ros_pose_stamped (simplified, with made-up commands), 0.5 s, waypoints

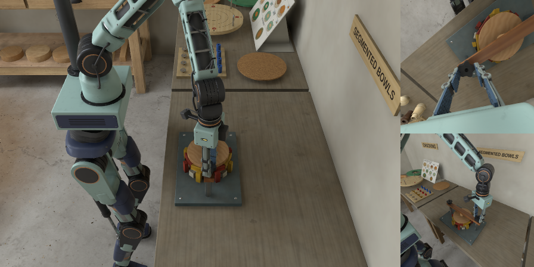R 389 -254 167, 1 0 -100, 32 95 0, 42. Base. Camera 367 -1033 1042, -1 72 -69, 100 0 0
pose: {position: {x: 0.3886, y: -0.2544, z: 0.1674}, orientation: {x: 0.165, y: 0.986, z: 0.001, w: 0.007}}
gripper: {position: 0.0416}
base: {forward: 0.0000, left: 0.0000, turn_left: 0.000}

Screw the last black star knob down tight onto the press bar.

pose: {position: {x: 0.3881, y: -0.2541, z: 0.1653}, orientation: {x: 0.536, y: 0.844, z: 0.003, w: 0.001}}
gripper: {position: 0.0308}
base: {forward: 0.0000, left: 0.0001, turn_left: 0.000}
